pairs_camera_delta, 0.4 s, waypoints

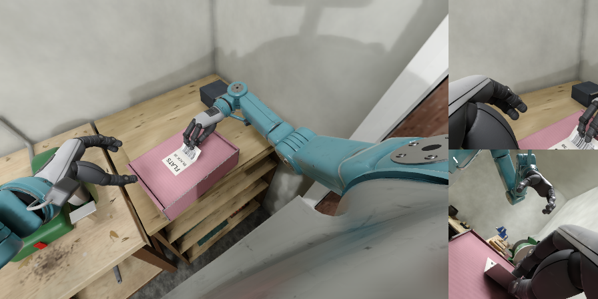R -99 -14 591, -49 81 34, -58 0 -82, 0, tips 15 42 124, 22 53 125, 5 55 125. L -207 24 375, 45 9 89, 56 74 -36, 74, tips 16 -2 124, 21 -91 126, 4 -91 126. Base. Head -34 52. Camera 582, 0 -62 -78

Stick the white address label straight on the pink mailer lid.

R: position x=+11 y=-16 z=-1 rotation rx=+2.0 ry=+1.7 rz=-1.4 grip=+2 thumb thumb_x=+0 thumb_y=-3 thumb_z=+0 index index_x=+0 index_y=+3 index_z=+0 middle middle_x=+0 middle_y=+3 middle_z=+0 | L: grip=+1 thumb thumb_x=+0 thumb_y=+0 thumb_z=+0 index index_x=+0 index_y=+0 index_z=+0 middle middle_x=+0 middle_y=+0 middle_z=+0 | base forward=+0 left=+0 turn_left=+0.0
